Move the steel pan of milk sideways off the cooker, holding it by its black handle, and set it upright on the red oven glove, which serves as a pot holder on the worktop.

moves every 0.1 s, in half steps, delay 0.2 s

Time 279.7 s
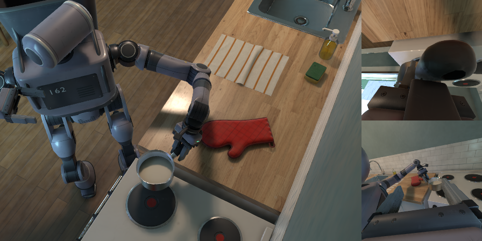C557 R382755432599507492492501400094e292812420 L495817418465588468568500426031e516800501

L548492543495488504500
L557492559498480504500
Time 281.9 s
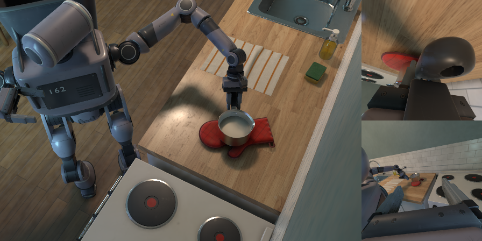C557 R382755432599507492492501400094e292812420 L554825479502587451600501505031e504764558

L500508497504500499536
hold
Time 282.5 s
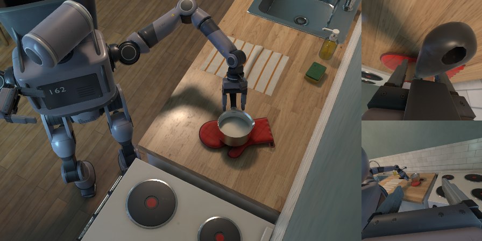C557 R382755432599507492492501400094e292812420 L554826479502588452600500505067e504764557

L496456511
L490428519502500496500
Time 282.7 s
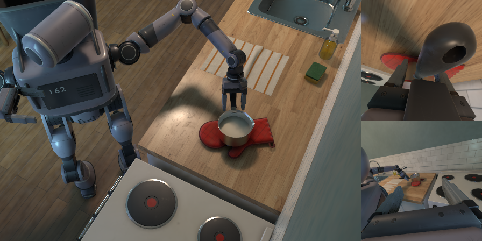C557 R382755432599507492492501400094e292812420 L554825479502588453600500505067e504764557

L478412524505498493500e468474527
L463410527511492485500e454456529
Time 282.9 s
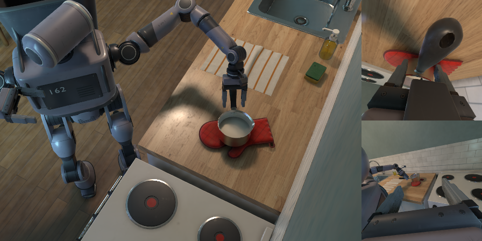C557 R382755432599507492492501400094e292812420 L553818481503588453600499505067e502761559

L453420525514488480500e444442527
L456438519514490483500
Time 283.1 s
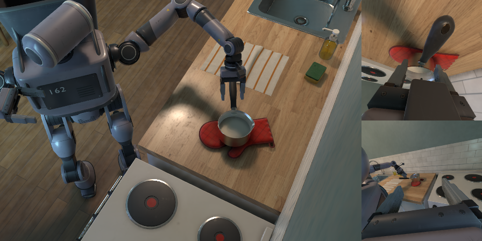C557 R382755432599507492492501400094e292812420 L549808484508589456600494508067e497757563

L469458513509494489500
L485482507
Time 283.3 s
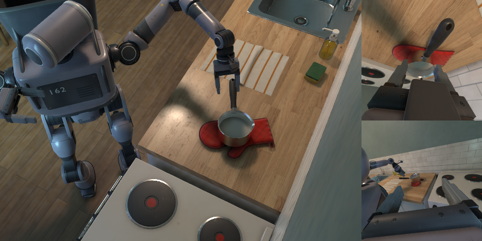C557 R381755432599507492492501400094e292812420 L544800486517591461598487511067e491751565

L494494502502500499500
hold
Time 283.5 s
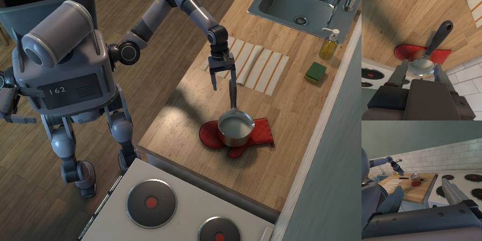C557 R382755432599507492492501400094e292812420 L542798487519591463598484512067e489749566

hold
hold
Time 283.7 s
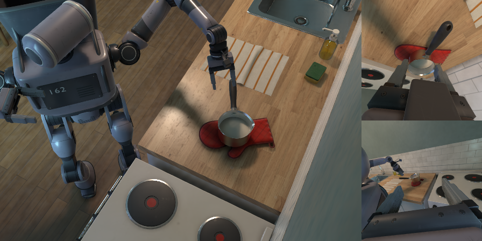C557 R382755432599507492492501400094e292812420 L542798487519591463598484512067e489749566

hold
hold
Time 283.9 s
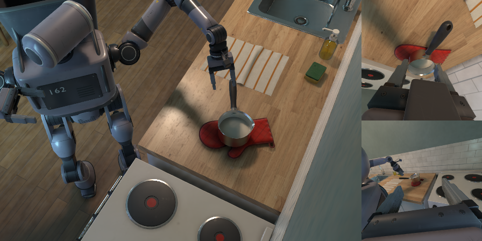C557 R382755432599507492492501400094e292812420 L542798487519591463598484512067e489749566

hold
hold
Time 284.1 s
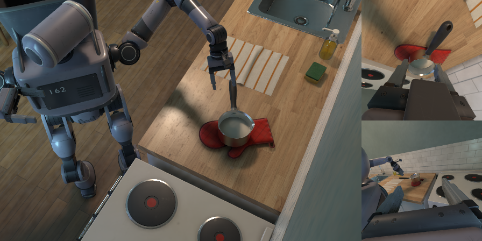C557 R382755432599507492492501400094e292812420 L542798487519591463598484512067e489749566

hold
hold
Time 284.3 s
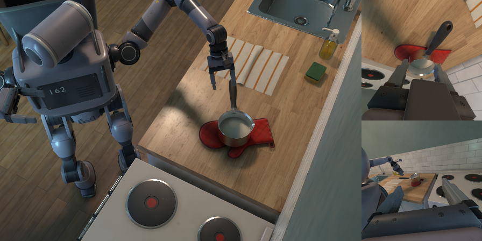C557 R382755432599507492492501400094e292812420 L542798487519591463598484512067e489749566

hold
hold
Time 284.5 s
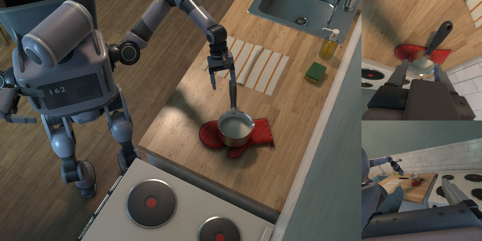C557 R382755432599507492492501400094e292812420 L542798487519591463598484512067e489749566

hold
hold
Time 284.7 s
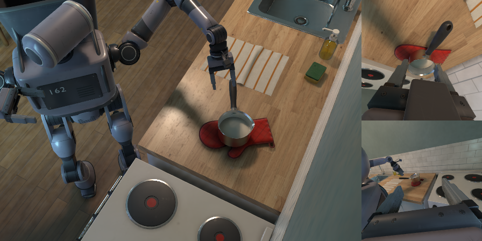C557 R382755432599507492492501400094e292812420 L542798487519591463598484512067e489749566

hold
hold
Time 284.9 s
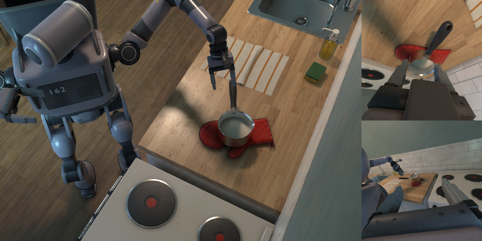C557 R382755432599507492492501400094e292812420 L542798487519591463598484512067e489749566

done
